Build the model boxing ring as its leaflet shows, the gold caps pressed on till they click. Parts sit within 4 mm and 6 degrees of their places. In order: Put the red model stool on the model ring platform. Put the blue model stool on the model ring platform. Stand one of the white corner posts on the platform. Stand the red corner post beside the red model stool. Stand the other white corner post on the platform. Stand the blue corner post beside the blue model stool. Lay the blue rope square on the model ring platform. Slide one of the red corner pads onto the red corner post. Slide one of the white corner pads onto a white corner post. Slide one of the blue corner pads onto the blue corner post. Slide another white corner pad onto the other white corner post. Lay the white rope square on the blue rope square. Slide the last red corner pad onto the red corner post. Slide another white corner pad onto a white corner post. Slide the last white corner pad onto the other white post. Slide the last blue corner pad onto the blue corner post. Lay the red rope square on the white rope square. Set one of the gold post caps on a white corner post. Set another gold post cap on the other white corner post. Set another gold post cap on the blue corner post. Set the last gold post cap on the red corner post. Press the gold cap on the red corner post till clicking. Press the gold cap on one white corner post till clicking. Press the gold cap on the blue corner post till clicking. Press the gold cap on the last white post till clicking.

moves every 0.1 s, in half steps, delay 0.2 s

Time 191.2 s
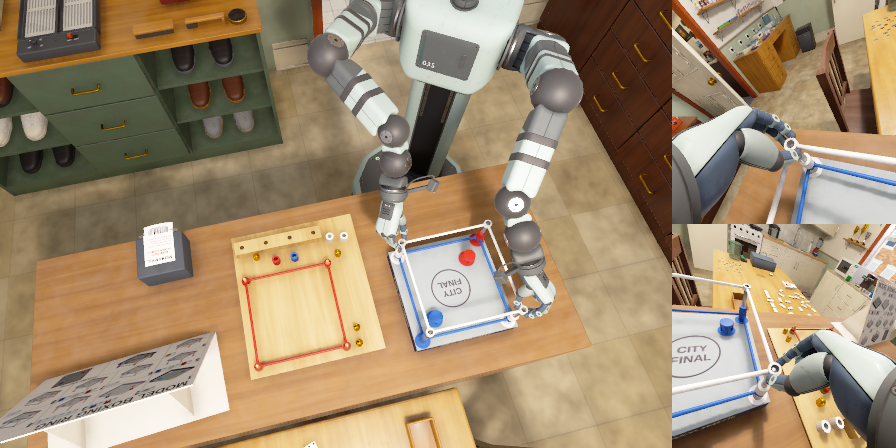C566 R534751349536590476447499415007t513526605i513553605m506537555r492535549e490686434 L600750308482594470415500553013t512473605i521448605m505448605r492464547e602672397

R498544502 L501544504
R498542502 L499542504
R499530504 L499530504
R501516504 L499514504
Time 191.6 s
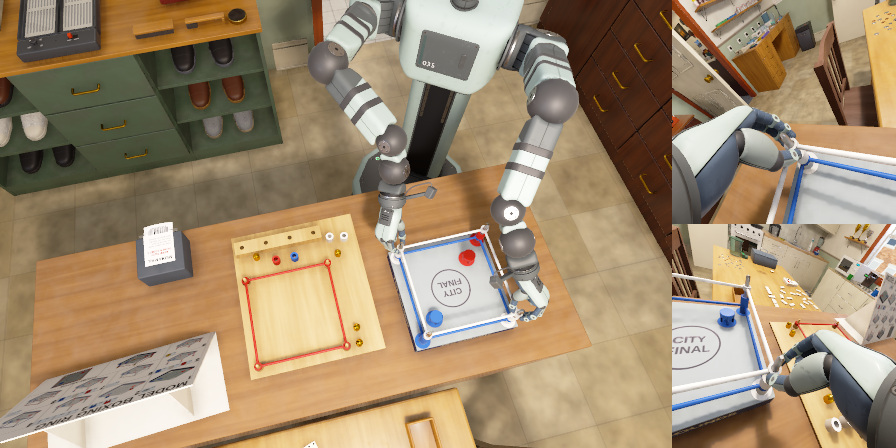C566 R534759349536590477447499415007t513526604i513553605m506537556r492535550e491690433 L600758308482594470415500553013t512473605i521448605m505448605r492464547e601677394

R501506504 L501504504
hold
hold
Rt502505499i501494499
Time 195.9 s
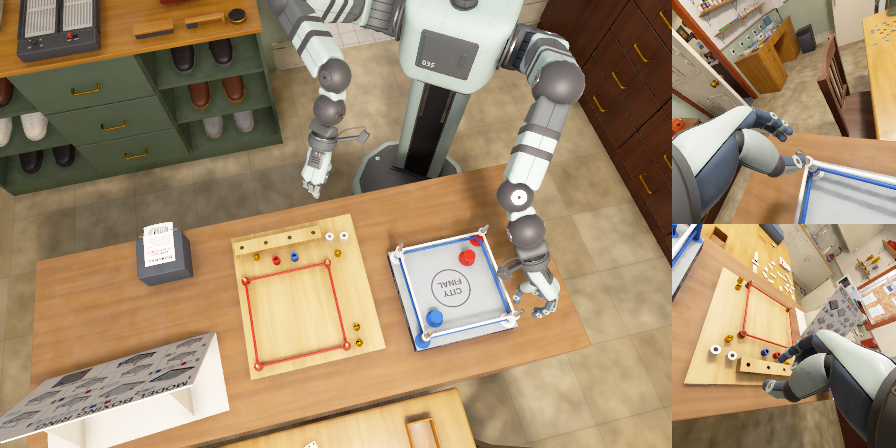C566 R485738380500600500462500407018t512518604i513561605m505536562r492534555e468672462 L599743308482594470415501553031t512482605i520439606m505438605r492466555e602669398

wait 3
L502500502
hold
hold
L503498504
hold
B503495500
B509487500
B517477501
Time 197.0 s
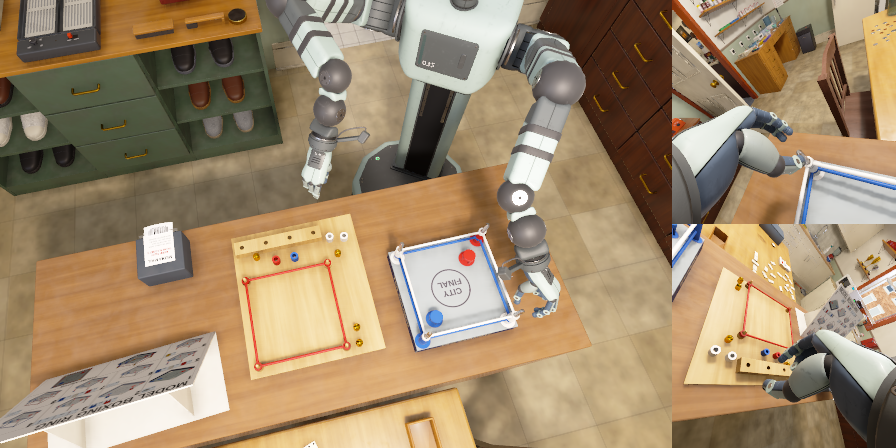C566 R485738380500600500462500407018t512518604i513561605m505536562r492534555e468671462 L600743308482594470415501553031t512482605i520439606m505438605r492466555e602669398

B523468501
B528459501
B533453501
B537448502
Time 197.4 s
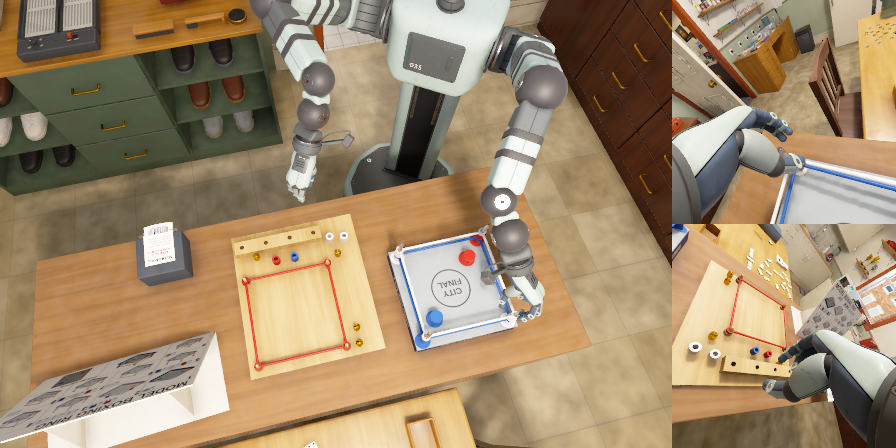C566 R474738376499600500463500407018t512518604i513561605m505536562r492534555e458672459 L588743305482594470415500553031t512482605i520439606m505438605r492466555e592670396

B538446502
B539444502
B539445502
B537447501
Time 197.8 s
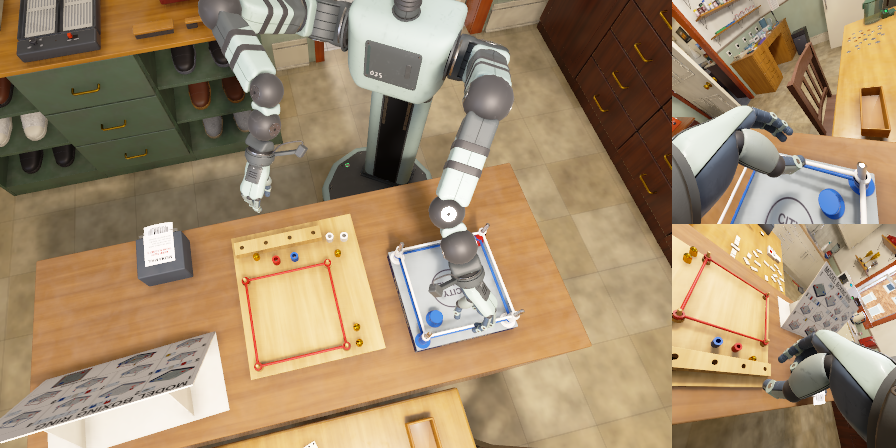C566 R444738369500600500463500407018t512518604i513561605m505536562r492534555e426672451 L559743298482594470415501552031t512482605i520439606m505438605r492466555e560670388

B534451501
B530456501
B526463501
B520472501
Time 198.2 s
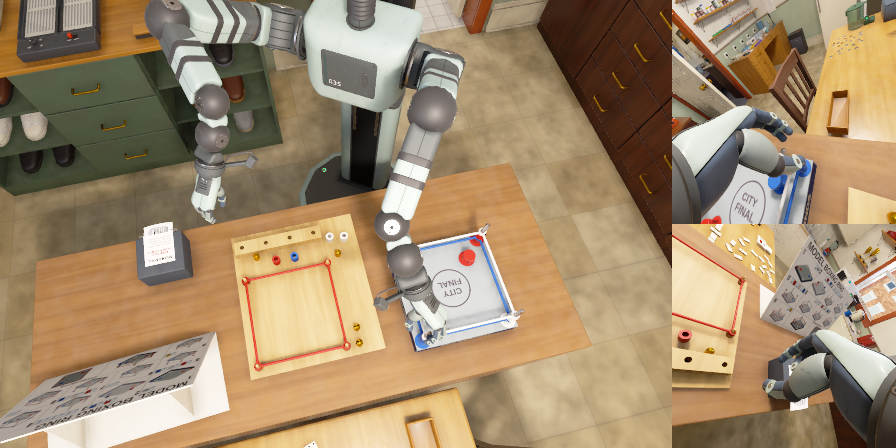C566 R421738363500600500463500407018t512518604i513561605m505536562r492534555e407671446 L536743293483594470415501552031t512482605i520439606m505438605r492466555e541669384

B514481501
B507491501
hold
hold
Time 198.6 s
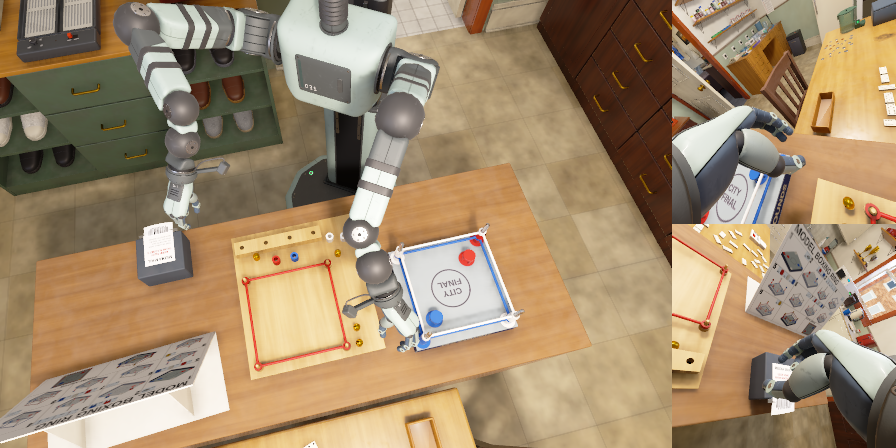C566 R408738359500600500464500407018t512518604i513561605m505536562r492534555e391671442 L524743289483594470414501552031t512482605i520439606m505438605r492466555e526669380

hold
hold
hold
L492502512500504500500
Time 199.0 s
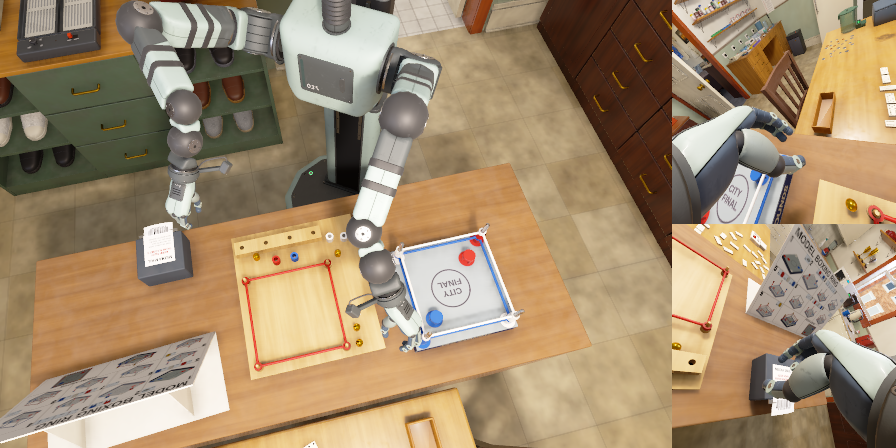C566 R410738360499600500464500407018t512518604i513561605m505536562r492534555e391671442 L526743290482594470414500552031t512482605i520439606m505438605r492466555e526669380

L491506526502508500500
L482510546502516500500
L473514562504526497500
L464516568504534497500
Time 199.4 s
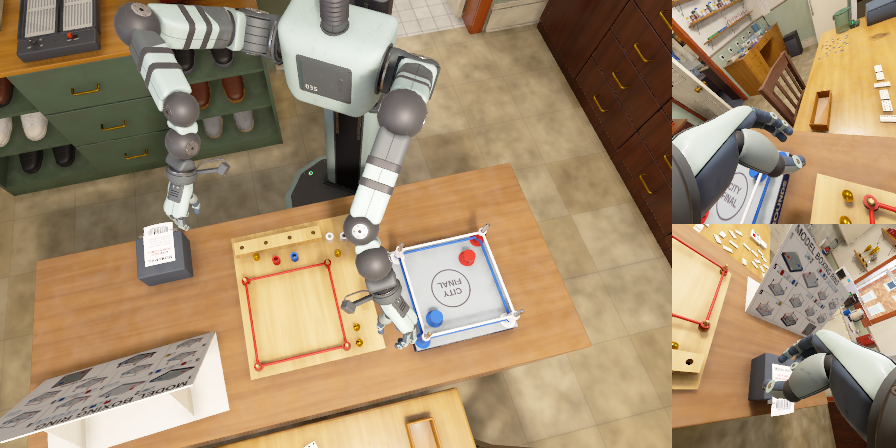C566 R409738359500600500464500407018t512518604i513561605m505536562r492534555e391672441 L523744293482594472417500555031t512482605i520439606m505438605r492466555e526668381

R500498502 L460518567505538495500
L463520560505538495500
L463518554505538495500
L464516547505538495500
